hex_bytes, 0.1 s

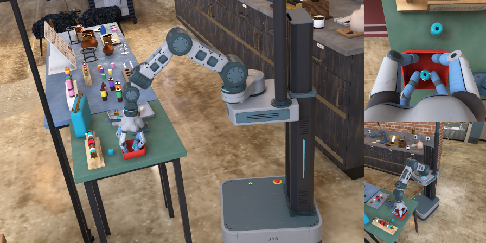R -349 982 1644, -17 98 -4, 50 12 85, 45, tips 0 -35 158, 35 0 158, 0 30 155, -29 0 154. Base. Camera 1013, -6 47 88, 99 12 0

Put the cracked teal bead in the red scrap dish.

8087F87C1800800800BB48008008008008008008008008007EE800805800800800
